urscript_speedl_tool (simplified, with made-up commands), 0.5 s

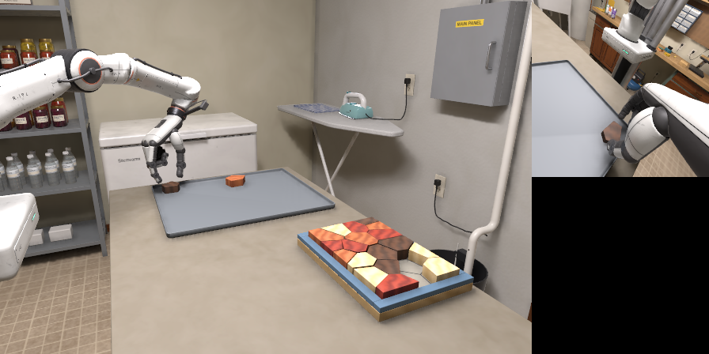R -322 383 1182, 12 99 -12, -71 0 -70, 34, tips 21 28 176, 22 105 178, 9 62 106, -14 57 94, -30 55 84. Base. Camera 1283, -1 32 95, 100 2 0

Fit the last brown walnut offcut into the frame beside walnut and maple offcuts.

speedl(in_tool([-0.002, 0.001, 0.015, 0.00, 0.00, 0.00]), a=5)
rq_move(192)
set_thumb([0.000, 0.000, 0.000])
set_index([0.000, 0.000, 0.000])
set_middle([0.000, 0.000, 0.000])
set_ring([0.000, 0.000, 0.000])
set_little([0.000, 0.000, 0.000])
set_base([0.000, 0.000, 0.000])
